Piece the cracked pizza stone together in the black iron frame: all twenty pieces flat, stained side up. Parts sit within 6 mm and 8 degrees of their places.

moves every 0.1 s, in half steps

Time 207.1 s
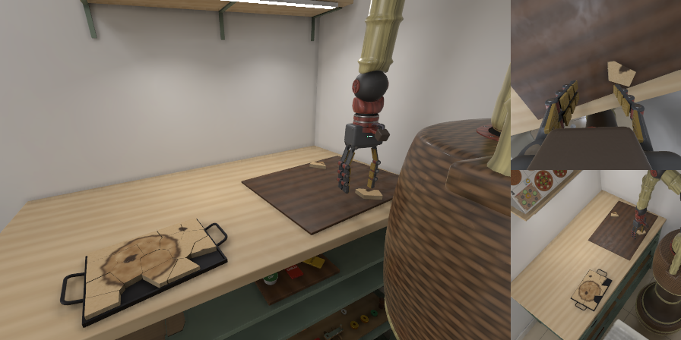C521 R576578417499600500598501519076e581408390

R564500536501492498500
R550506529
R538510524501498498500
R524512517501498498500
R512510506
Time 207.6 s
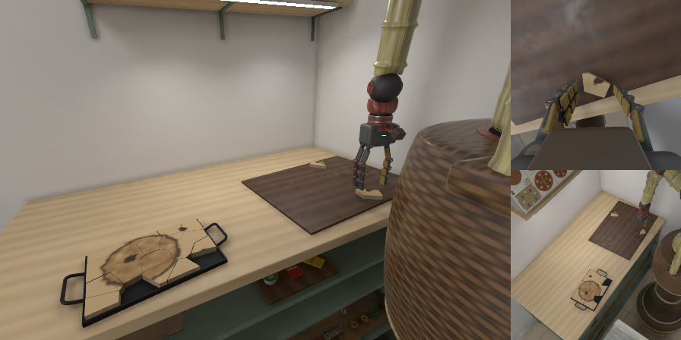C521 R588581425500600500597500523076e590411395

R502506500
hold
hold
hold
R502498500
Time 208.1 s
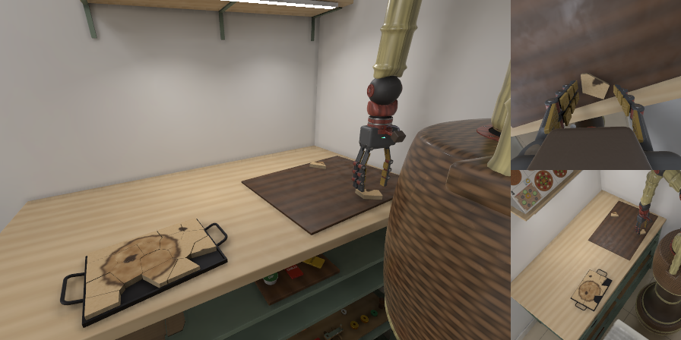C521 R589582425500600501597500523076e590412395

hold
hold
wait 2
R500506500
R500516500
R500520498
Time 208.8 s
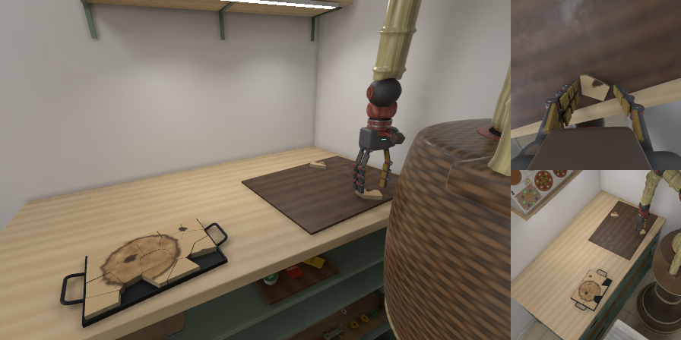C521 R589583425500600501597500523076e590414397

R501518498500500502482
R501510498
R501504498
hold
hold
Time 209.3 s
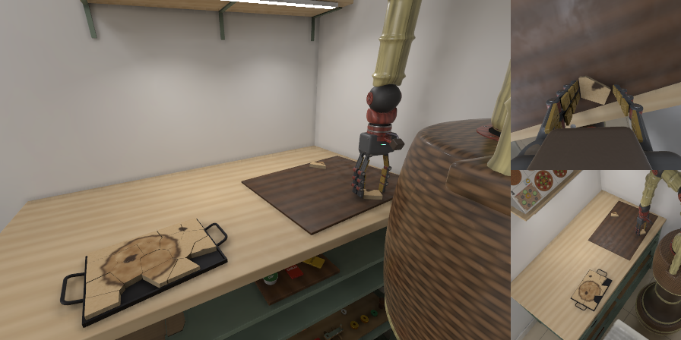C521 R589587425500600501597500523070e590417398

hold
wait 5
R500496498
hold
hold
R501496498
